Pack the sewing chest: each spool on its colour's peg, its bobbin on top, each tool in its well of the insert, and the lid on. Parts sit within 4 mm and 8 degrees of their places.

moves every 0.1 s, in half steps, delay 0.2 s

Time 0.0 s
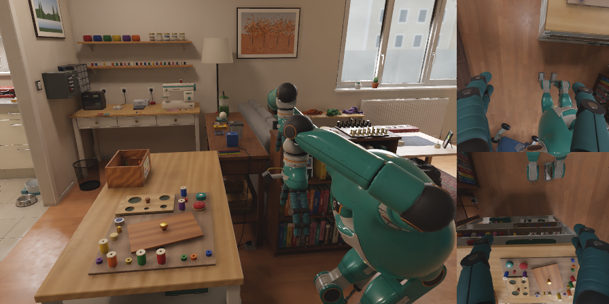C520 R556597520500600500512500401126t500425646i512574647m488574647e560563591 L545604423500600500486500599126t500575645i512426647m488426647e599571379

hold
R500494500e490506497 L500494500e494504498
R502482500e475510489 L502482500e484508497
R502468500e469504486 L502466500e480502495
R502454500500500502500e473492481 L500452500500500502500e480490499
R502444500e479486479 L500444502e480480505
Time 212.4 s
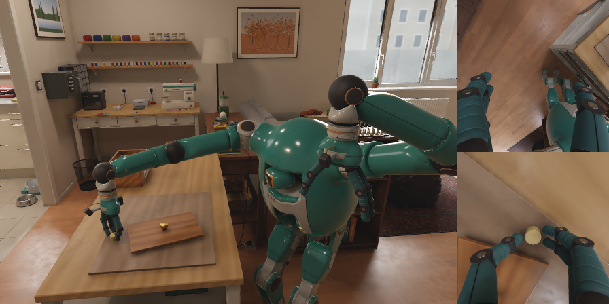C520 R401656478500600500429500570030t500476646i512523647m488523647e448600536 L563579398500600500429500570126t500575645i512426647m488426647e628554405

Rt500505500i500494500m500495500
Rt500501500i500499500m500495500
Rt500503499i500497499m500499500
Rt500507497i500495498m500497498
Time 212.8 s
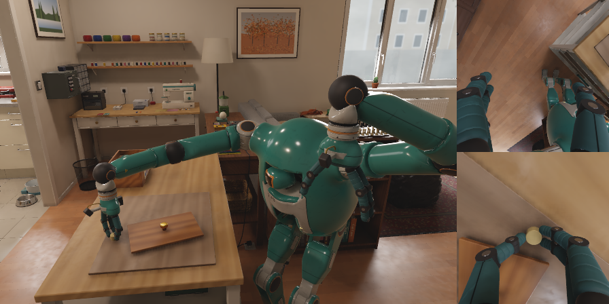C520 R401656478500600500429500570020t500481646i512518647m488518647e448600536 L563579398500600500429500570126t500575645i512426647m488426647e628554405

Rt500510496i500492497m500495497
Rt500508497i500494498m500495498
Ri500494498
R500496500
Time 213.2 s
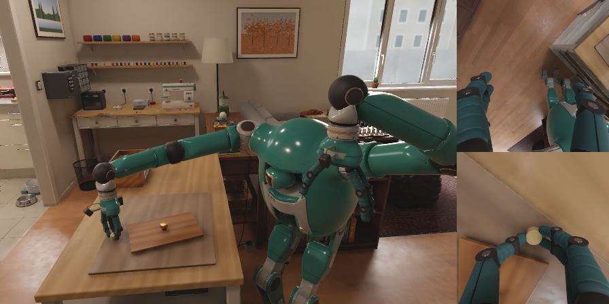C520 R401656478500600500429500570018t500482645i512517647m488517646e448600536 L563579398500600500429500570126t500575645i512426647m488426647e628554405

R499480504i500493498
R500464512t500508498
R495460544m500494499
R490462580t500508497
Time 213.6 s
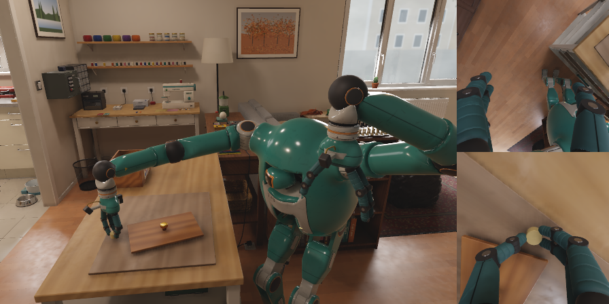C520 R401653478500600500429500570018t500482645i512517647m488517646e447599536 L562579398500600500429500570126t500575645i512426647m488426647e628554405

R485464609498498500500t500509497i500492497m500494498
R484466623498496498500
R485468628500494498500m500493498
R485468628
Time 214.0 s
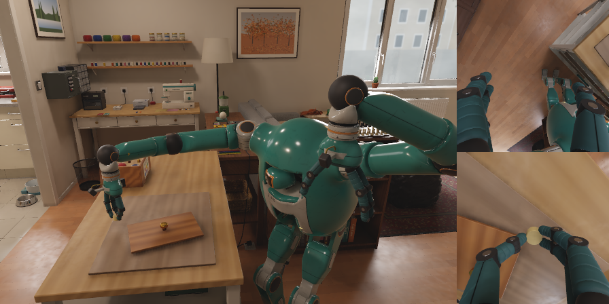C520 R399644497500600499428500570018t500482645i512517647m488517647e444596553 L562579398500600500429500570126t500575645i512426647m488426647e628554405

R483466627500496500500
R483466629500494500500t500510496
R485466629500494500500i500492497m500493497
R485466629500496500500
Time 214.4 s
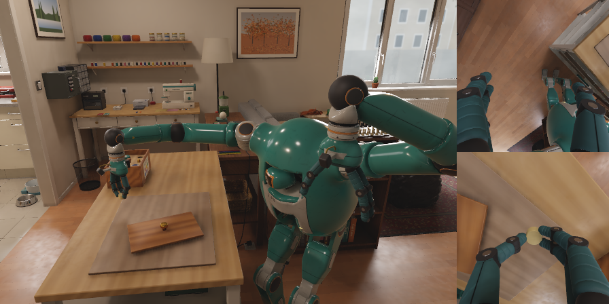C520 R396637525500600499426500567018t500482646i512517647m488517647e445590576 L563579398500600500429500570126t500575645i512426647m488426647e628554405

R483468627500496498500
R483468627500496498500
R485466628502496500500
R485466628502496502500
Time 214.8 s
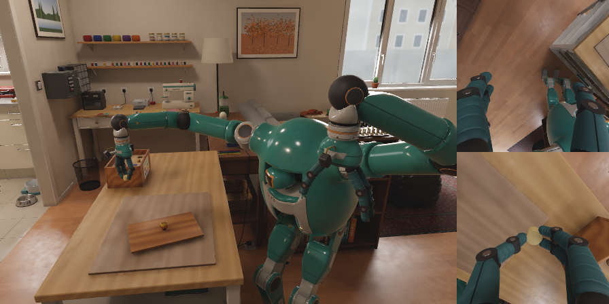C520 R392630553501600499423501564017t500482645i512517647m488517646e452581594 L563579398500600500429500570126t500575645i512426647m488426647e628554405

R485470619500496500500
R487478606
R491496578502498500500
R492510549
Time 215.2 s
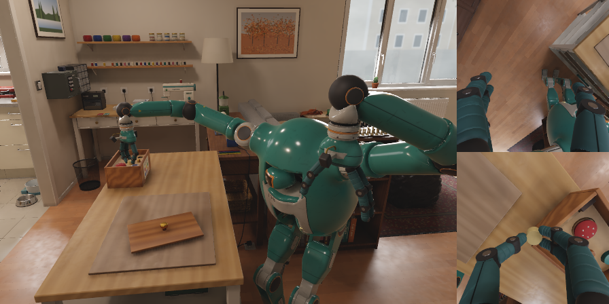C520 R389623579501600499421501562017t500482645i512517647m488517646e459571603 L563579398500600500429500570126t500575645i512426647m488426647e628554405

R497510524
R498504508
hold
hold
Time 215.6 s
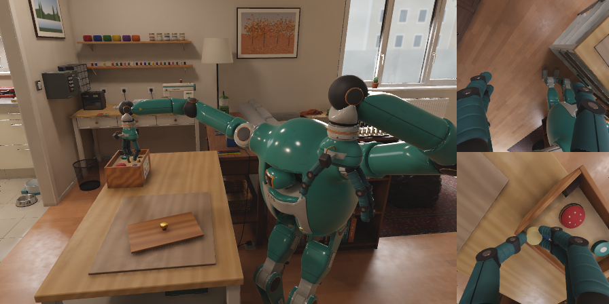C520 R388624588500600500421500561017t500482645i512517647m488517646e461568605 L563579398500600500429500570126t500575645i512426647m488426647e628554405

B499499500
B496496500
B492490500
B486483500
B480477501
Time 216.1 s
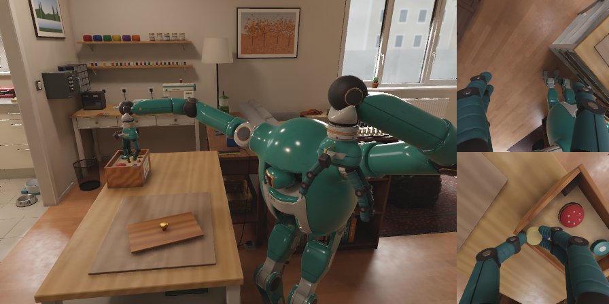C520 R388624589500600500421500561017t500482645i512517647m488517646e461568606 L563579398500600500429500570126t500575645i512426647m488426647e628554406

B476472501
B473469501
B472467500
B471467500
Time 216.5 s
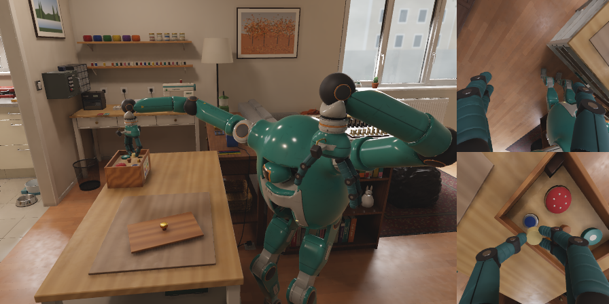C520 R387624603500600500421500561017t500482645i512517647m488517646e459568618 L562579413500600500428500570126t500575645i512426647m488426647e627554418

B472467501
B474470501
B478474501
B482479500
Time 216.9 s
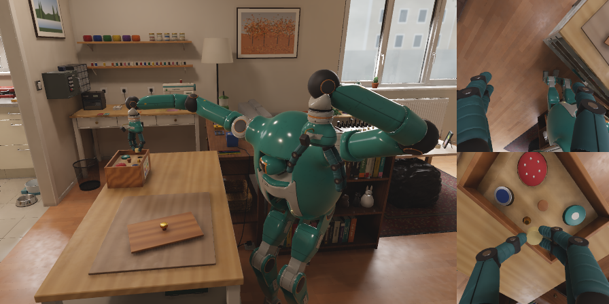C520 R385624622500600500421500561017t500482645i512517647m488517646e458568637 L560579432500600500428500570126t500575645i512426647m488426647e626554437

B488486500
B493493500
hold
hold
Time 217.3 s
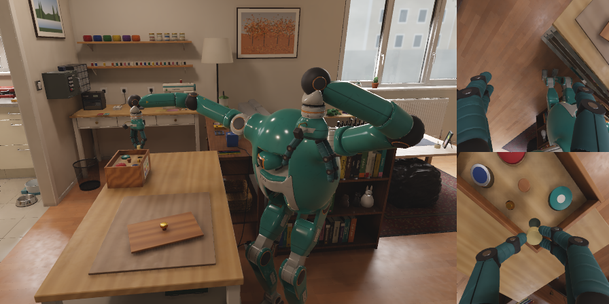C520 R384624633500600500421500561017t500482645i512517647m488517646e457568649 L560579443500600500428500570126t500575645i512426647m488426647e625554450

R500500498
hold
hold
hold
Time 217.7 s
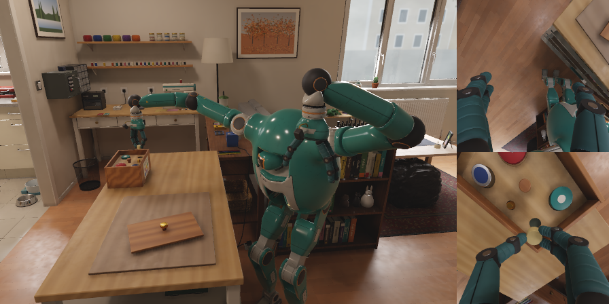C520 R385624632500600500421500561017t500482645i512517647m488517646e457568649 L560579443500600500428500570126t500575645i512426647m488426647e625554450

hold
R496516497502506500500
R495532497502510498500
R495542497502510498500
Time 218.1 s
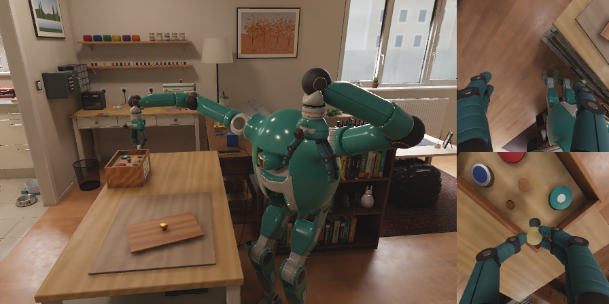C520 R384624632500600500421500561017t500482645i512517647m488517646e457568649 L560579443500600500428500570126t500575645i512426647m488426647e625554450

R496542497
R500536500500504500500
R500528500500502500500
R500522500
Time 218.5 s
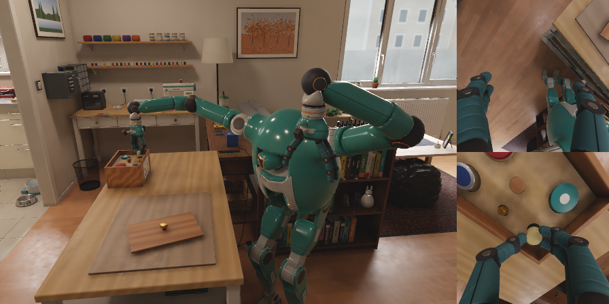C520 R384633632501600502425500566017t500482645i512517647m488517646e455571649 L560579443500600500428500570126t500575645i512426647m488426647e625554450

R500518500
R500510500
hold
hold
